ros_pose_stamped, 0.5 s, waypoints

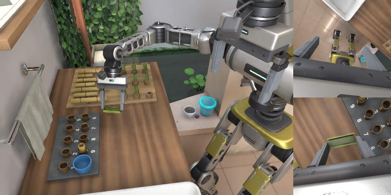R 493 -330 134, 29 36 -88, 78 -63 0, 67. L 389 109 480, 0 0 -100, 0 -100 0, 110. Base. Camera 737 333 748, -40 -66 -64, -85 53 -2
right_pose: {position: {x: 0.4928, y: -0.3295, z: 0.1336}, orientation: {x: -0.875, y: -0.420, z: -0.217, w: 0.102}}
right_gripper: {position: 0.0668}
left_pose: {position: {x: 0.3886, y: 0.1093, z: 0.4803}, orientation: {x: 1.000, y: 0.001, z: 0.001, w: 0.000}}
left_gripper: {position: 0.1100}
base: {forward: 0.0000, left: 0.0000, turn_left: 0.000}

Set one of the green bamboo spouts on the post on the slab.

right_pose: {position: {x: 0.5761, y: -0.2899, z: 0.1385}, orientation: {x: -0.960, y: -0.138, z: -0.241, w: 0.035}}
right_gripper: {position: 0.0535}
left_pose: {position: {x: 0.3886, y: 0.1094, z: 0.4803}, orientation: {x: 1.000, y: 0.001, z: 0.000, w: 0.000}}
